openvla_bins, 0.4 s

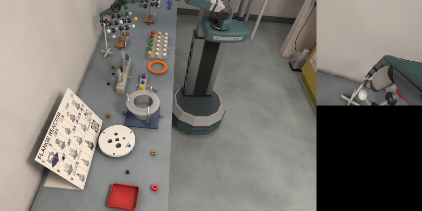R -378 -556 1732, -18 81 55, -93 -32 16, 0, tips 15 37 124, 16 57 125, 6 44 73. Base. Camera 1173, 5 -67 -74

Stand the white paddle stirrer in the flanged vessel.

128 127 124 128 128 128 0 129 129 129 129 127 129 128 128 126 128 128 128
